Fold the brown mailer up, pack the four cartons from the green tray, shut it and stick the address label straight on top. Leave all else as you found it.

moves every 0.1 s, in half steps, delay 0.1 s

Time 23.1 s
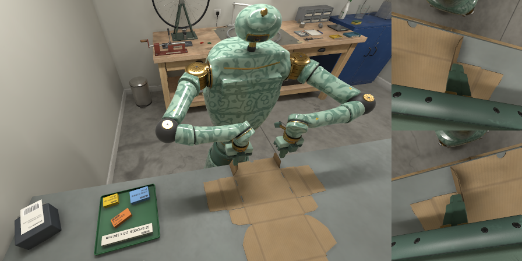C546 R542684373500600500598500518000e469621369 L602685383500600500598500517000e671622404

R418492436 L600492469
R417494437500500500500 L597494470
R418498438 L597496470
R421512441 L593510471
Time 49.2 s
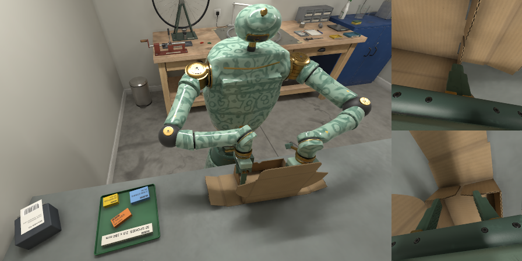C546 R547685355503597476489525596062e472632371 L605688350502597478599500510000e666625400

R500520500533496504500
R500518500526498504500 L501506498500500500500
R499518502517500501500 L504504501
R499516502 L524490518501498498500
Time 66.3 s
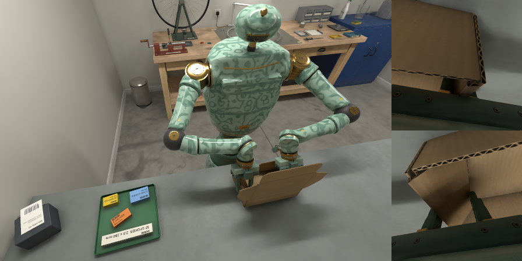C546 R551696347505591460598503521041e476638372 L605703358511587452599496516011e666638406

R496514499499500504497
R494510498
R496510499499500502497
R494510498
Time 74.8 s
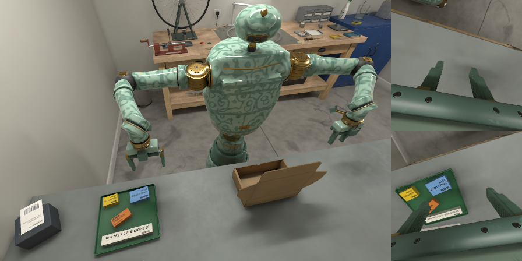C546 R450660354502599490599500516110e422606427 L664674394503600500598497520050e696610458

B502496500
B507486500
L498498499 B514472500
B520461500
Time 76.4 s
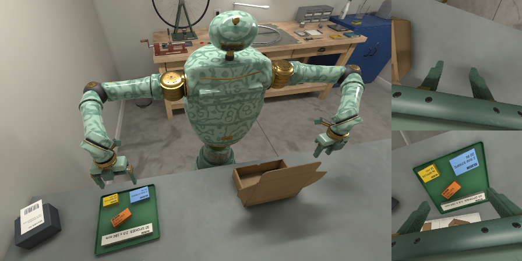C546 R425663336502600491598500518107e396606408 L638674375503600500598497521050e671610439

R517598523509482502493
R514586520507484504500
R513570519506486502500
R511552515504490501500
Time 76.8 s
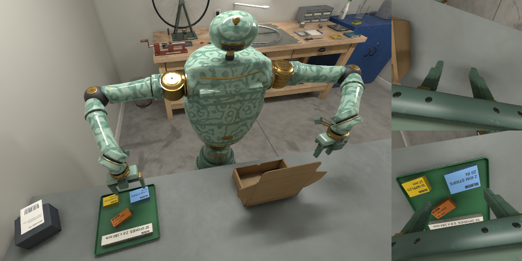C546 R429683340501600498595500530100e397609404 L638674376503600500598497521050e671610440

R507538511503494500500
R503522505502496501500
hold
hold
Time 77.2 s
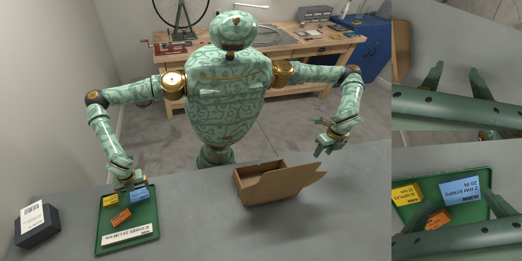C546 R431692343500600500594500535100e397611402 L638674376503600499598497521050e671610440

hold
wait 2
R498498499
hold
hold
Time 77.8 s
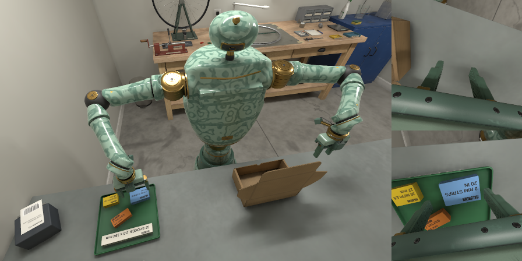C546 R431692343500600500593500536100e397611402 L638674376503600499598497521050e671610440

hold
R505518504500500500497
R508538506
R506542505
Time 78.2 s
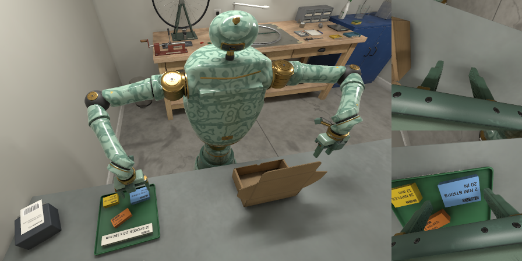C546 R431695343500600500593500536097e398611402 L638674376503600499598497521050e671610439

R502534504
R499526502
R499520502
R500510500
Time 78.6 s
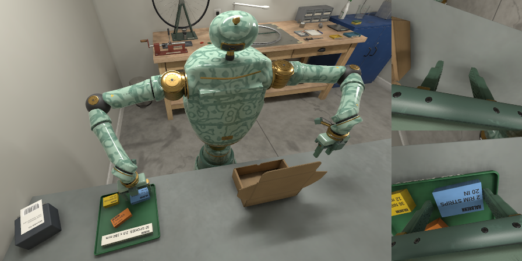C546 R432702343500600501594500535097e398613399 L638674376503600499598497521050e671610439

hold
hold
R500498500500500500480
hold
hold
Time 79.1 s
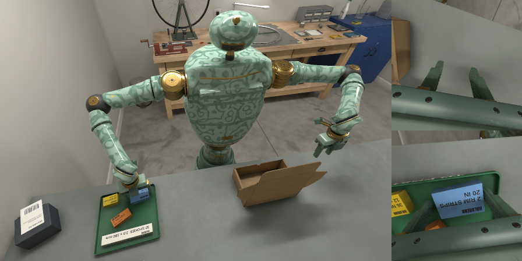C546 R432702343500600500594500535092e399614399 L638674376503600499598497521050e671610440

hold
hold
R502500501500500500494
hold
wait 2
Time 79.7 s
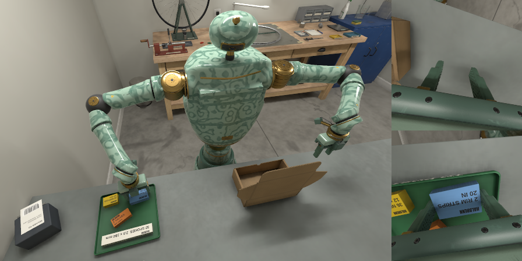C546 R432702343500600500594500535082e399614399 L638674376503600499598497521050e671610439

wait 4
R516452506500494500500
R538408514498484499500
R575414527501468498500
R609450538503452500500
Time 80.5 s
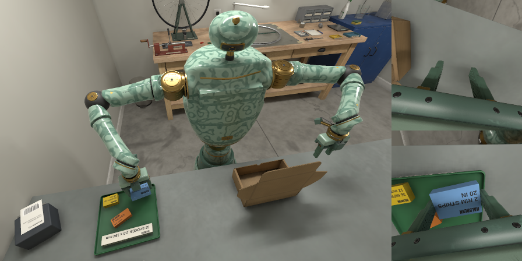C546 R437691345500600499590500543082e398611401 L638674376503600500598497521050e671610439

R628474544503444500500
R633482545501444498500e527526434
R633482547501444498500e536530420
R634480546501442498500e553534403
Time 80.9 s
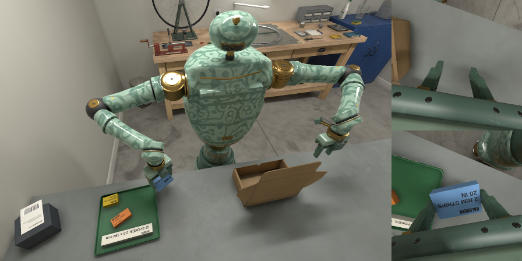C546 R463685355500600500567500574082e401615393 L638674376503600500598497521050e671610439

R633482547501442498500e569534394
R633482545501444498500
R634484540501448498500
R636486532501454498500
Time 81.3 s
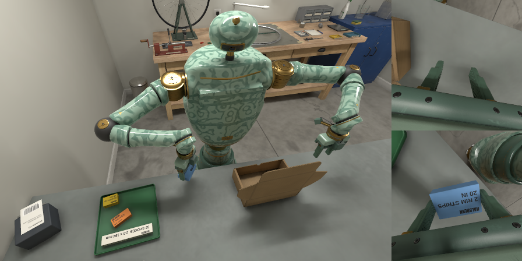C546 R490681365500600500532500595082e415621371 L638674376503600500598497521050e671610439

R637490514501464498500
R639494497500474497500
R639498487500482497500e645510447
R638500486500484497500e640512465
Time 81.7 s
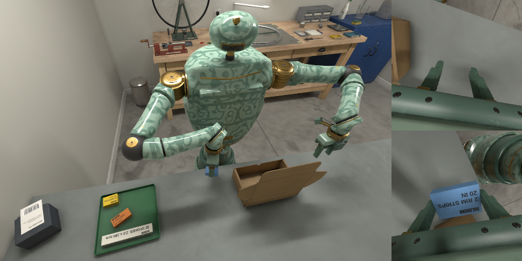C546 R519680367499600500508500600082e444624351 L639674376503600500598497521050e671610439

R639500485500486497500e636512479
R638500483500486497500e633510492
R639498482498486499500e630508505
R638498483498486499500e628510517
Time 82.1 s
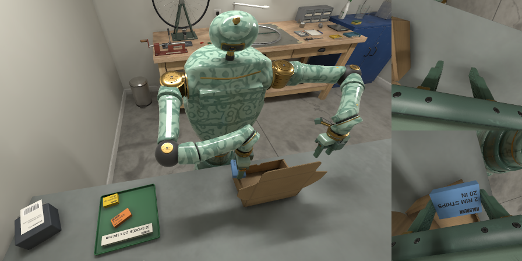C546 R547680364499600501497499600082e474626345 L639674376503600500598497521050e671610439

R638500483498486496500
R633500482498486496500
R616500484498486496500
R595500487500490497500
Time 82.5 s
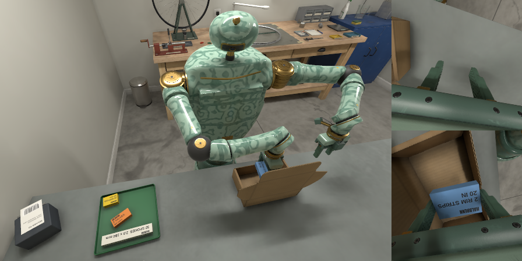C546 R576680361499600501486499599082e501627351 L639674376503600500598497521050e671610439

R573500488500492497500
R552500489
R525500492497498497500
R507500495
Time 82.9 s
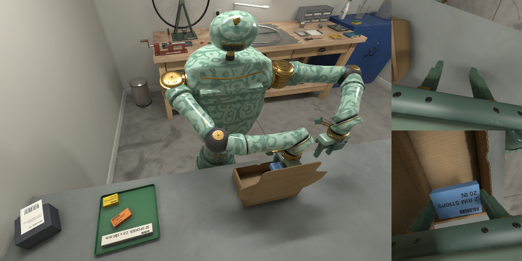C546 R590680360499600501480499598082e517626359 L639674376503600500598497521050e671610439

hold
hold
hold
hold
R500498497
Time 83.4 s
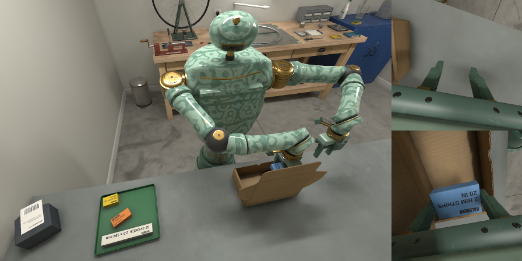C546 R590680360500600500480500598082e517626360 L639674376503600500598497521050e671610440

hold
hold
hold
R502530501
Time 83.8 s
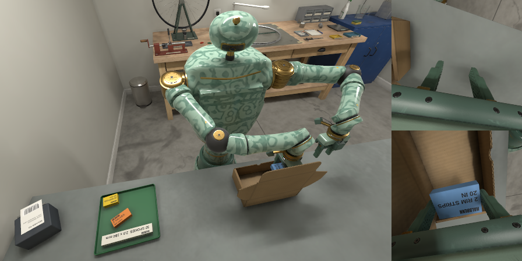C546 R591680359500600500480500598082e518626360 L639674376503600500598497521050e671610440

R502558501
R500572500
R500570500
R499562502
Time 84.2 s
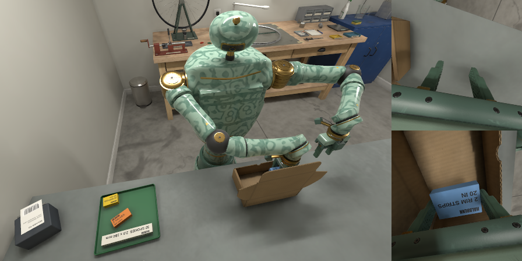C546 R591689359500600500480500598082e518632362 L639674376503600500598497521050e671610440

R499550502500498500500
R499538502
R499526502500500500510
R497514500
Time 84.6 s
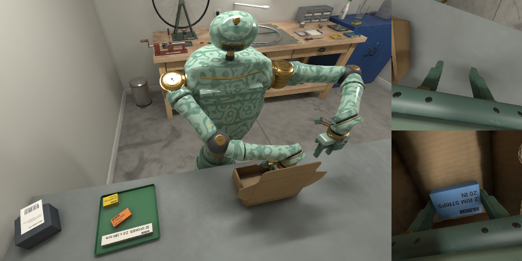C546 R591701359500600500480499598082e519638366 L639674376503600499598497521050e671610440

hold
hold
hold
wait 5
R502442501
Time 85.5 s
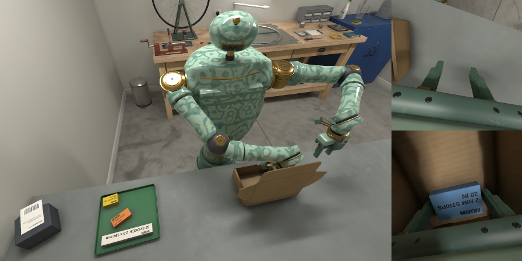C546 R591702359500600500480500598092e519639366 L639674376503600500598497521050e671610440

R496390502500500500496
R466380503
R430404506501498498493
R394444507
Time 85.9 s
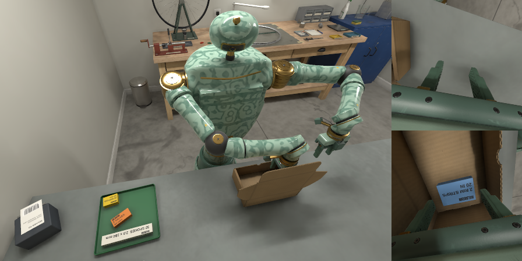C546 R588686359500600500480500598088e515631360 L639674376503600499598497521050e671610440

R372480509502498501493
R360498510
R359500511503496503493e371502472
R361500513e371504485
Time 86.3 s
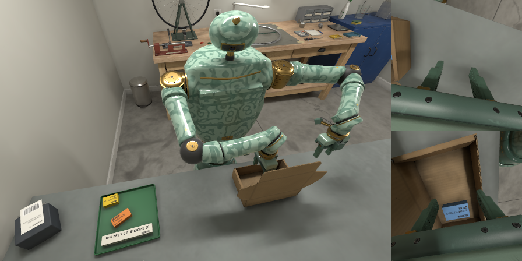C546 R564679361501600499479501598074e491628348 L639674376503600499598497521050e671610440

R359502511502496504494e368502495
R359502511e366498507
R360502507502496501497e361498521
R360506494502492501500e357502538
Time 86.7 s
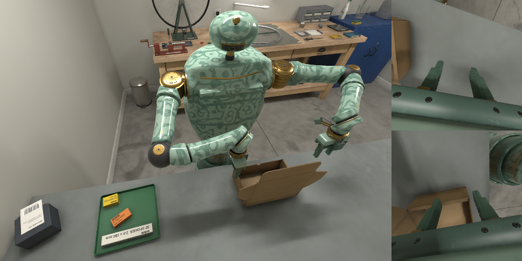C546 R535679362501600499476501597061e463629347 L638674376503600499598498521050e671610440

R362510480503490503500e358504555
R366512463502486504500
R370514452500484503500
R371516448500482500500
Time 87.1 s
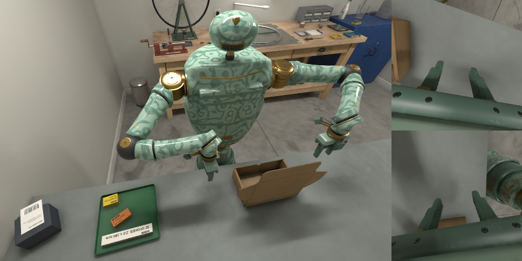C546 R507681358501600500469500595058e434629358 L638674376503600499598497521050e671610440

R369516447500482500500
R371514445499484502500
R372514446499484502500
R372514446499482502500
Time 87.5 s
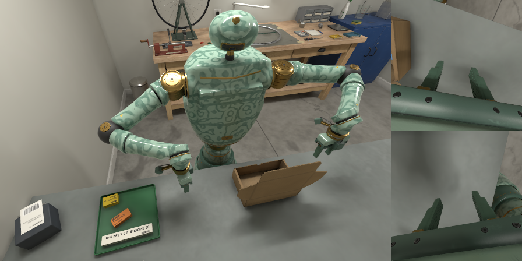C546 R481684346501600500458500591058e413626375 L638674376503600499598497521050e671610440

R372514446499482502500
R374514445500482500500
R374514445500482500500
R375514446499482502500
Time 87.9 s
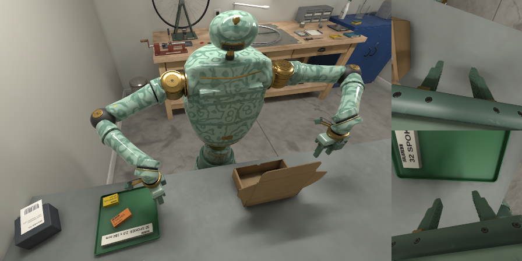C546 R455688334501600501447500585058e405621386 L638674376503600499598497521050e671610440

R378512449499484502500
R393510456499486502500
R413510463499488502500
R435508471499490502500
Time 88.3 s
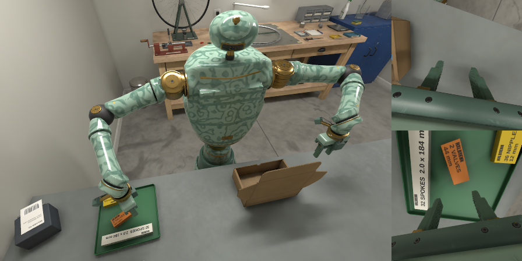C546 R430691323501600501437500578058e403620389 L638674376503600499598497521050e671610440

R453506478499492502500
R475504489
hold
hold
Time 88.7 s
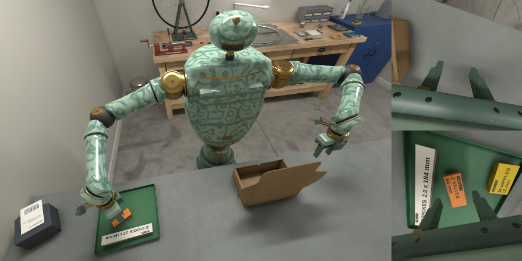C546 R419692319500600500433500574058e404621388 L638674376503600499598497521050e671610440

hold
R500498500
hold
R500510500
R497530500
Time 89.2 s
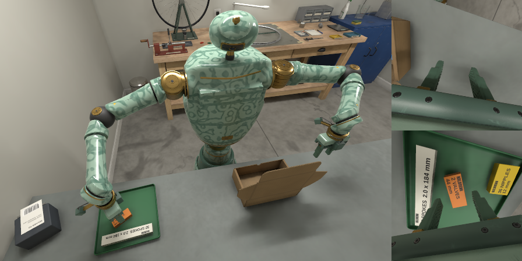C546 R419692319500600500433500574058e404621388 L638674376503600499598497521050e671610439

R496540502
R496536502
R499528502
R499522502
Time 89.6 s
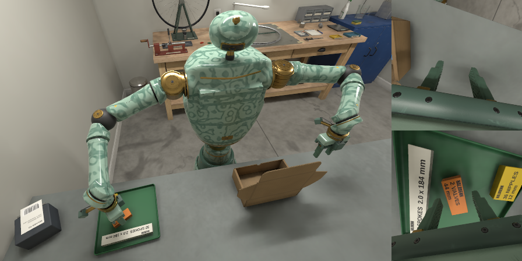C546 R418699319500600500433500574058e405623387 L638674376503600500598497521050e671610439

R502514501
R500506500
hold
hold
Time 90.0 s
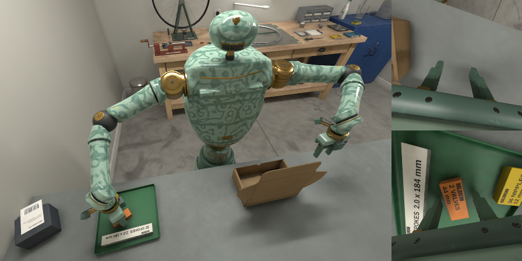C546 R419703319500600500433500574058e405625387 L638674376503600499598497521050e671610439

R500498500500500500473
hold
hold
hold
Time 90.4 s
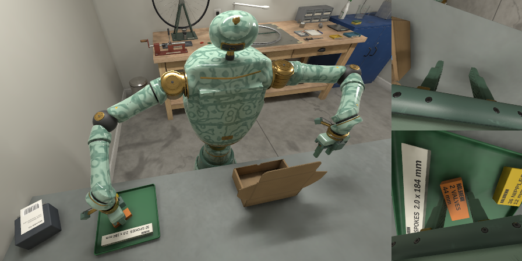C546 R418703318500600500433500574035e405625387 L638674376503600499598497521050e671610439

hold
R499500502500500500495
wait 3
R516450503500508500500
R539408507498518499500
R578418516500536500500
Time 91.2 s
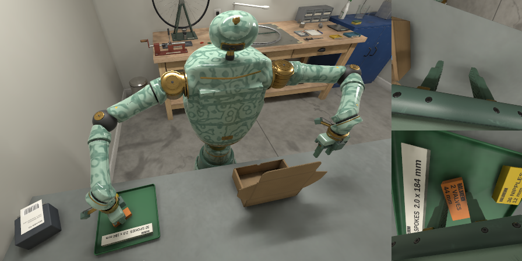C546 R419699319500600500434500576035e405624387 L638674376503600500598497521050e671610439

R613460525501552498500
R633484526501562498500
R637490527501564498500
R637490530500564500500
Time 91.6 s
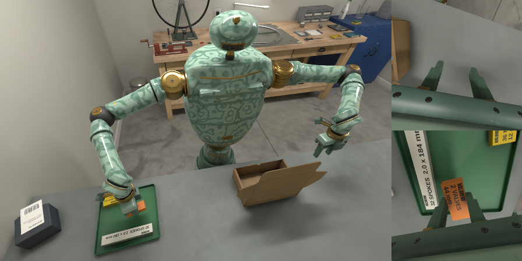C546 R439688323500600499463500593035e404621387 L638674376503600500598497521050e671610439

R637488530500564500500e535512446
R637490530501564498500
R639490529501562498500
R637490530500562500500
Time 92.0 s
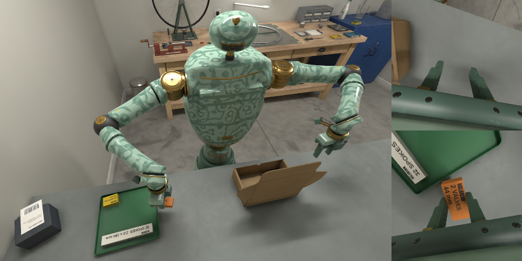C546 R467686330500600500509501600035e411624376 L638674376503600500598497521050e671610439

R636488529500564500500
R636488529500564500500
R633490529500564500500
R633490529500564500500
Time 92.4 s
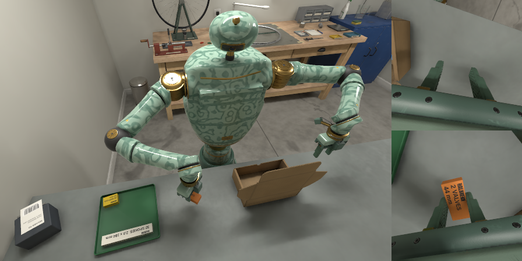C546 R496683336499600500552500586035e427626361 L638674376503600500598497521050e671610439

R633488529500564497500
R636488529500564497500
R634488530498564499500
R634490530498558499500e628486473
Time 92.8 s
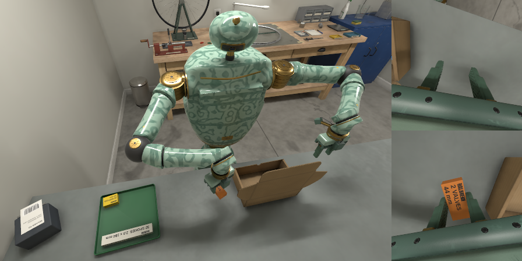C546 R523681342500600500584500554035e451624348 L638674376503600500598497521050e671610439

R634490530498548499500e629492487
R632494533500530497500
R629496534500516497500
R613498531
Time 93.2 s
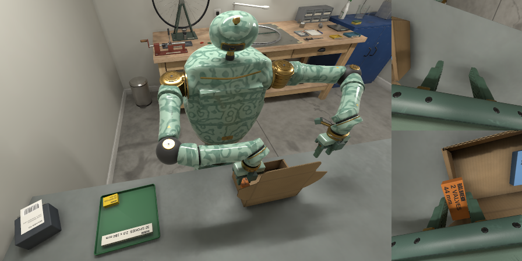C546 R551680349499600501597501523035e479621345 L639674376503600500598497521050e671610439

R594498528
R570498520
R551498514
R526498506
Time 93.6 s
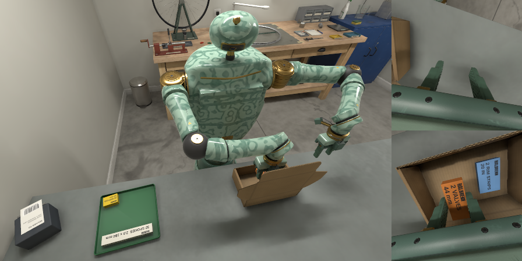C546 R571680355499600501598501520035e499620349 L639674376503600500598497521050e671610439

R509500502
hold
hold
R499528502500498500500
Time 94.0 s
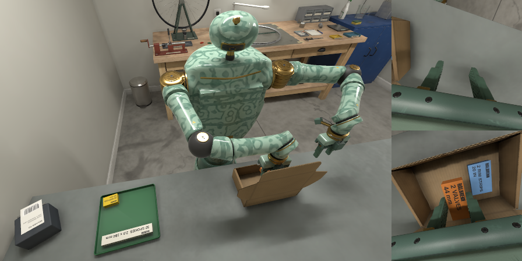C546 R575680356500600501598500520035e502620350 L638674376503600500598497521050e671610439

R497558503499496502500e499546510
R497574503
R496570502
R496562502
